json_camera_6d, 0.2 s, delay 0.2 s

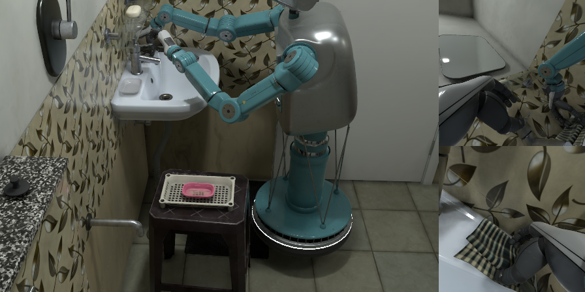R -351 -439 2369, -6 81 58, -97 -19 17, 62, tips 15 8 125, 21 85 126, 4 85 125. L -262 -429 2107, -58 -2 81, 29 93 23, 34, tips 15 -22 124, 21 -71 125, 4 -71 125. Base. Camera 1849, 1 -82 -58
{"right": {"position": [-0.351, -0.439, 2.369], "rotation": [-0.245, 0.556, -0.794, -0.968, -0.189, 0.166], "gripper": 0.062, "thumb": [0.015, 0.008, 0.125], "index": [0.021, 0.085, 0.126], "middle": [0.004, 0.085, 0.125]}, "left": {"position": [-0.262, -0.429, 2.107], "rotation": [0.758, -0.375, 0.534, 0.294, 0.927, 0.234], "gripper": 0.034, "thumb": [0.015, -0.022, 0.124], "index": [0.021, -0.071, 0.125], "middle": [0.004, -0.071, 0.125]}, "base": [0.000, 0.000, 0.000]}

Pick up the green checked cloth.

{"right": {"position": [-0.350, -0.438, 2.370], "rotation": [-0.245, 0.556, -0.794, -0.968, -0.189, 0.167], "gripper": 0.052, "thumb": [0.015, 0.013, 0.125], "index": [0.021, 0.080, 0.126], "middle": [0.004, 0.079, 0.125]}, "left": {"position": [-0.263, -0.429, 2.107], "rotation": [0.757, -0.375, 0.534, 0.294, 0.927, 0.233], "gripper": 0.034, "thumb": [0.015, -0.022, 0.124], "index": [0.021, -0.072, 0.125], "middle": [0.004, -0.071, 0.125]}, "base": [0.000, 0.000, 0.000]}
